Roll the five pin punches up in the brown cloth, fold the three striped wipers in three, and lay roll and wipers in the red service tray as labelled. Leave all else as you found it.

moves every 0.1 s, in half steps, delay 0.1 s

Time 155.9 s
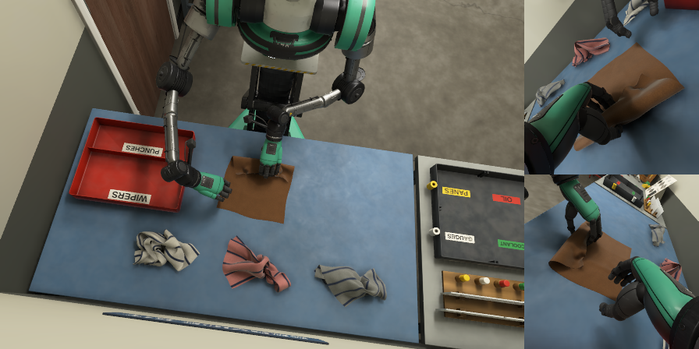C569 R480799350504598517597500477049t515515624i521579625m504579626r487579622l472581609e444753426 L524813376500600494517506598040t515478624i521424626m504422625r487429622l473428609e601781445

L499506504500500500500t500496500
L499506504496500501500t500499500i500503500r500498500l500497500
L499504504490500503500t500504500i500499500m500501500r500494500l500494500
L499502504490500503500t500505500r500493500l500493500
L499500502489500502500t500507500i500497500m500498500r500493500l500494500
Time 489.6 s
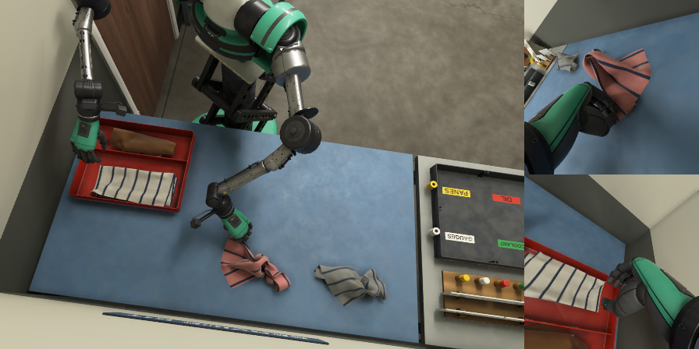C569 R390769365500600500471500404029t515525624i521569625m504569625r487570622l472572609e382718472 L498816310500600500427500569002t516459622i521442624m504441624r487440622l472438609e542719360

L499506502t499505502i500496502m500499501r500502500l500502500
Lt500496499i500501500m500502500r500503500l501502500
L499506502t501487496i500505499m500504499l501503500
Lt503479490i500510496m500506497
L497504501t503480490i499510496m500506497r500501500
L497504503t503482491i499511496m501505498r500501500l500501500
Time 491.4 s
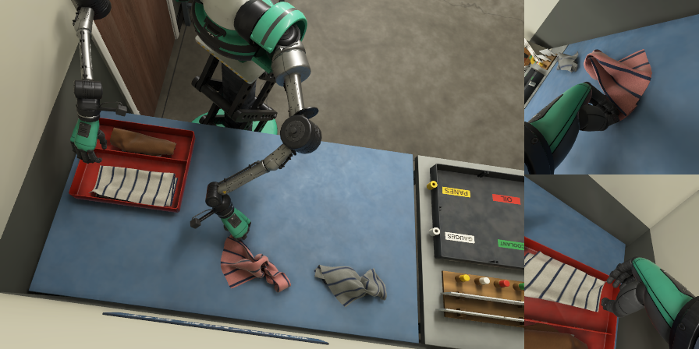C569 R390769365500600500471500404029t515525624i521569625m504569625r487570622l472572609e382718472 L498815310500600500427500569000t515457625i521447626m504449626r487453622l472450609e542719360

L505504504500502500500t501488496i500508497m500504498
L509504510500504500500t503474490i499515494m501508496
L515504512500506500500t505464483i498520491m501511494
L516504514500508500500
L516504514500508500500
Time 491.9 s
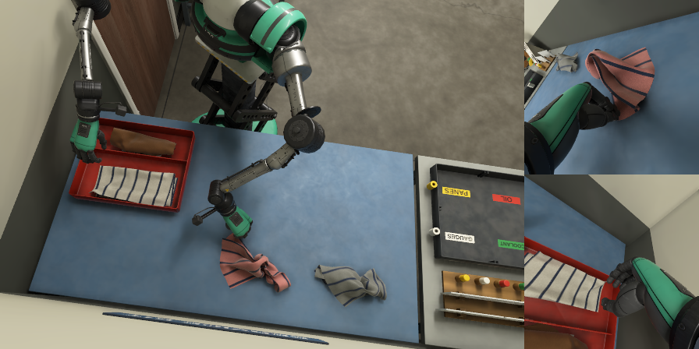C569 R389769365500600500471500404029t515525624i521569625m504569625r487570622l472572609e382718472 L500815312500600500429500571000t514452624i522449626m505451626r487453622l472451609e545718361

L518504515500506500500t505469484
L516504514502506501500i498521490
L517504512503506499500
L517504512501506498500
L518504515500506500500
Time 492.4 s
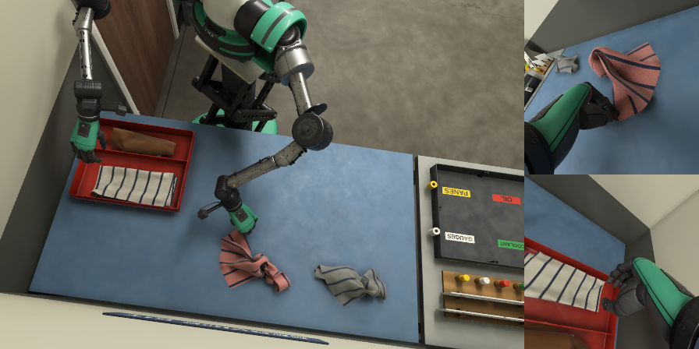C569 R389769365500600500471500404029t515525624i521569625m504569625r487570622l472572609e382718472 L504815315500600500434500575000t514452624i522449626m505451626r487453622l472451609e550718362

L518504515500508500500i497520491
L518504515500508500500
L516504514500506500500
L516504514502506501500
L516504514502506501500
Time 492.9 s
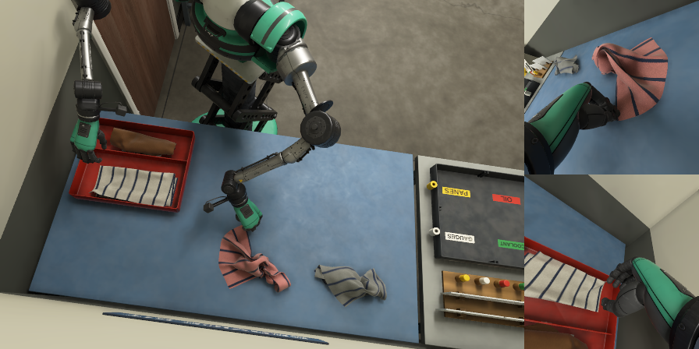C569 R389769365500600500471500404029t515525624i521569625m504569625r487570622l472572609e382718472 L508815319500600500438500579000t514452624i523450626m505452626r487453622l472451609e556717364

L517504512500506500500
L515504512500506500500
L512504508
L508504507500502500500
hold
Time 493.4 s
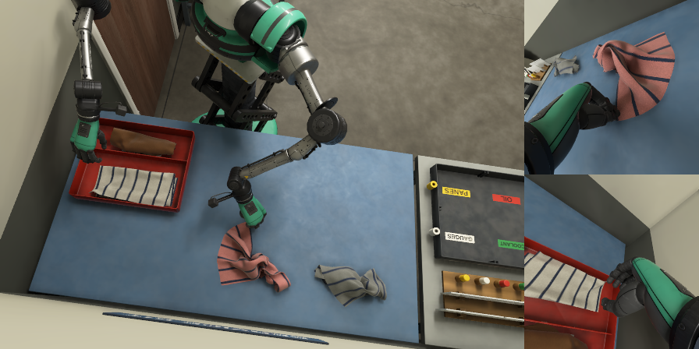C569 R389769365500600500471500404029t515525624i521569625m504569625r487570622l472572609e382718472 L511815321500600500442500581000t514452624i523450626m505452626r487453622l472451609e561717366

hold
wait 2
L507504505500502500500
L511504510500504500500
L518504515500506500500
L522504521500508500500
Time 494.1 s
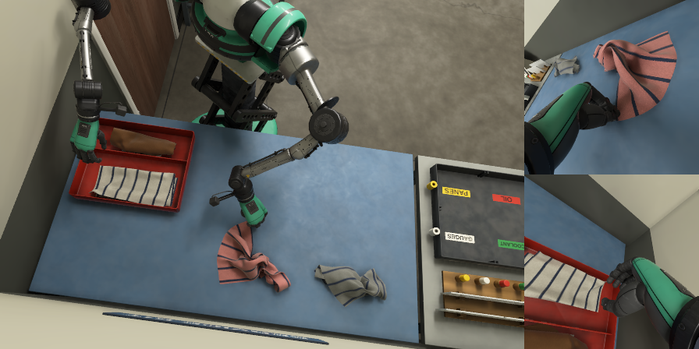C569 R389769365500600500471500404029t515525624i521569625m504569625r487570622l472572609e382718472 L512815322500600500443500582000t514452624i523450626m505452626r487453622l472451609e562717367

L526504522500510500500
L527504524502510501500
L527504524502510501500
L527504524500510500500
L527504524500510500500
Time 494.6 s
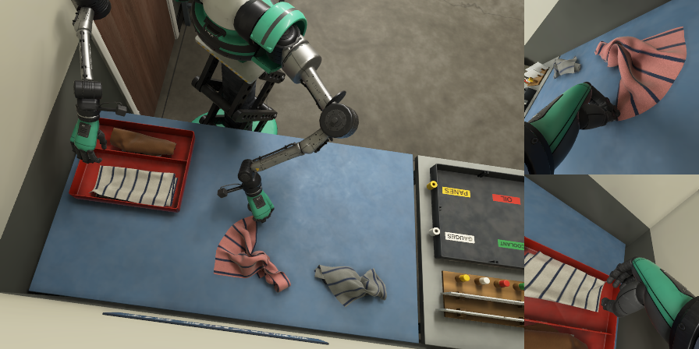C569 R389769365500600500471500404029t515525624i521569625m504569625r487570622l472572609e382718472 L518815328500600500451500587000t514452624i523450626m505452626r487453622l472451609e572716372

L527504524500510500500
L527504524500510500500
L528504523500510500500
L527504524500510500500
L527504524500508500500
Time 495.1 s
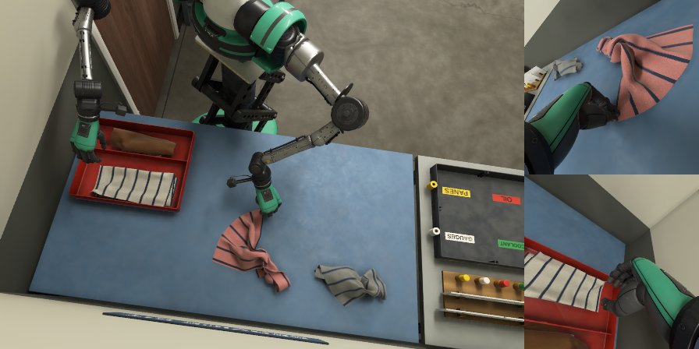C569 R389769365500600500471500404029t515525624i521569625m504569625r487570622l472572609e382718472 L524815334500600500458500591000t514452624i523450626m505452626r487453622l472451609e580715379

L527504524503508499500
L527504524502510501500
L527504524500510500500
L527504524500510500500
L527504524500510500500
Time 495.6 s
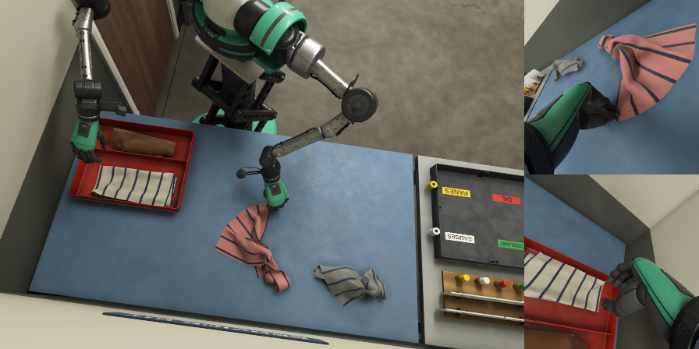C569 R389769365500600500471500404029t515525624i521569625m504569625r487570622l472572609e382718472 L531815340500600500466500594000t514452624i523450626m505452626r487453622l472451609e587714386

L527504524500510500500
L527504526500510500500
L527504526500510500500
L527504524502508501500
L526504524502508501500
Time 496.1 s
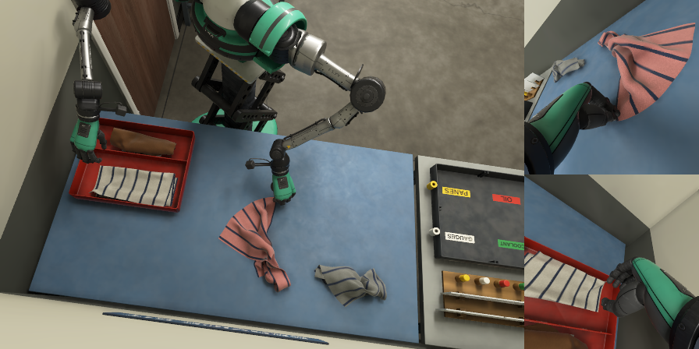C569 R389769365500600500471500404029t515525624i521569625m504569625r487570622l472572609e382718472 L536815345500600500474500596000t514452624i523450626m505452626r487453622l472451609e591712393

L526504524500510500500
L527504526500510500500
L527504524500510500500
L527504524500510500500
L527504524500510500500
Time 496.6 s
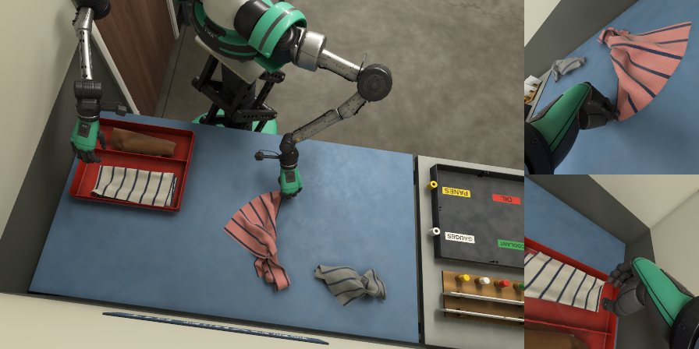C569 R389769365500600500471500404029t515525624i521569625m504569625r487570622l472572609e382718472 L542815351500600500482500598000t514452624i523450626m505452626r487453622l472451609e596708400

L527504526500508500500
L525504526503508499500
L525504526503510499500
L526504524500510500500
L527504524500510500500
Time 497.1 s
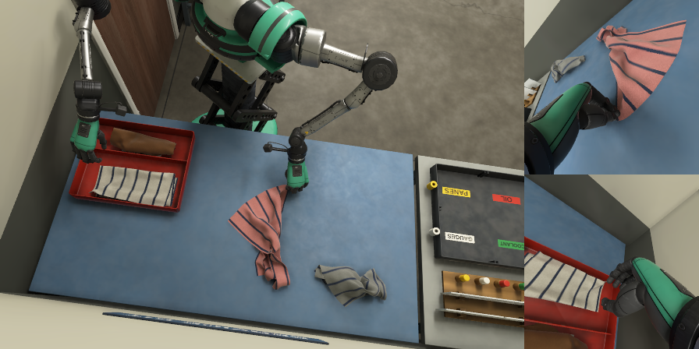C569 R389769365500600500471500404029t515525624i521569625m504569625r487570622l472572609e382718472 L548815357500600500490500599000t514452624i523450626m505452626r487453622l472451609e599704408

L526504524500508500500
L522504522500508500500
L517504517
L511504510502504501500
hold
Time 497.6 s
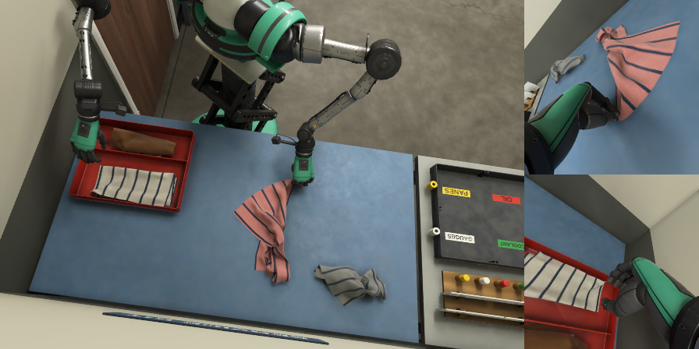C569 R389769365500600500471500404029t515525624i521569625m504569625r487570622l472572609e382718472 L554815363500600500497500600000t514452624i523450626m505452626r487453622l472451609e600701414

hold
hold
L503500503500502500500
L501496503500506500500
L499488502500510500500
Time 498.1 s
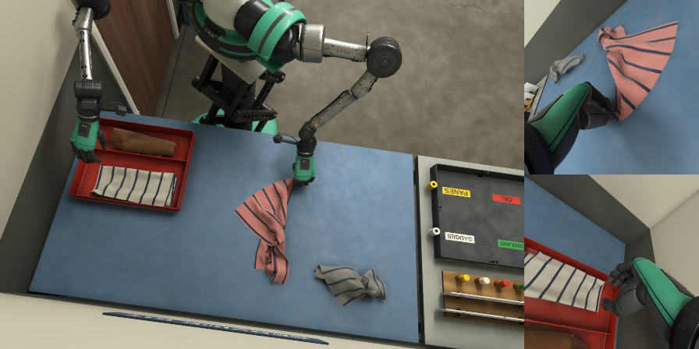C569 R389769365500600500471500404029t515525624i521569625m504569625r487570622l472572609e382718472 L555814364500600500499500600000t514452624i523450626m505451626r487453622l472451609e600700415

L497482501500514500500t505470485i496519491
L499484502500520500500t503479490i497512495m500506496r500498500l500497500
L499488502500524500500t502492497i498507498m499503498l500498500
L499490502500524500500t501509500i499498499m499493500r500493500l500494500
L497492501499524502500t501504500i499502499m500500499r500498500l500498500
